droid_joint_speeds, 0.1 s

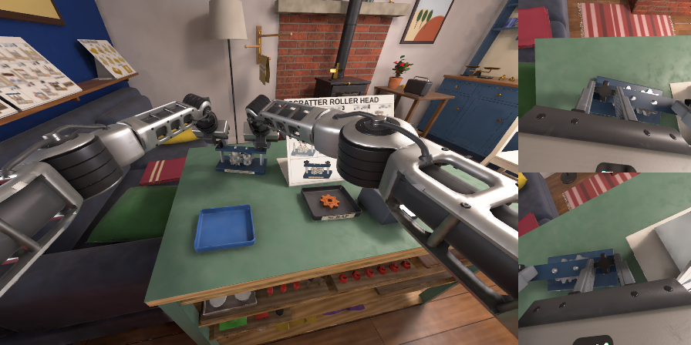R joints 93 -7 -103 30 -104 59 49, 715 -23 109, 60 -5 -80, -8 -100 0, 35. L joints 87 12 -82 38 -109 56 20, 741 139 110, 60 -9 -79, -15 -99 0, 35. Torso joints 346. Base. Head -1 36. Camera 130 -1 414, 80 -1 -60, -2 -100 0

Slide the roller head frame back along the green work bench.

[0.00, -0.01, 0.00, -0.01, 0.00, 0.00, -0.01, 0.78, 0.00, 0.00, 0.00, -0.01, 0.00, 0.00, -0.01, 0.78, 0.000, 0.000, 0.000, 0.00, 0.00, 0.00]
